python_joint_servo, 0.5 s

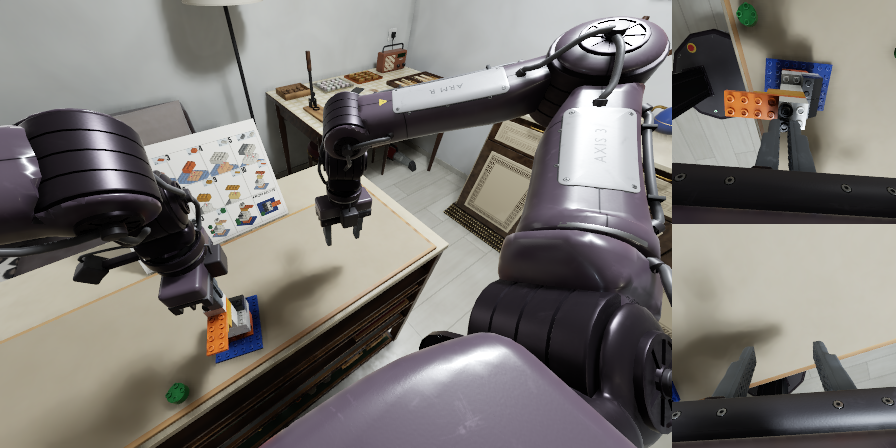R joints 133 54 -135 117 -72 17 -18, 427 -272 130, 0 0 -100, -27 -96 0, 59. L joints 128 17 -109 112 -69 30 80, 392 15 194, 1 0 -100, 96 -27 1, 8. Torso joints 710. Base. Camera 121 -46 581, 56 -38 -73, -56 -83 0
right.servo_j([2.324, 0.942, -2.352, 2.047, -1.260, 0.305, -0.317])
right.gripper.move(0.059)
left.servo_j([2.228, 0.289, -1.895, 1.962, -1.210, 0.524, 1.396])
left.gripper.move(0.008)
torso.move(0.710)
base.move(0.000, 0.000, 0.000)

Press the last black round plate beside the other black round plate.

right.servo_j([2.322, 0.940, -2.352, 2.043, -1.259, 0.307, -0.320])
left.servo_j([2.213, 0.284, -1.902, 1.959, -1.204, 0.511, 1.395])
left.gripper.move(0.000)
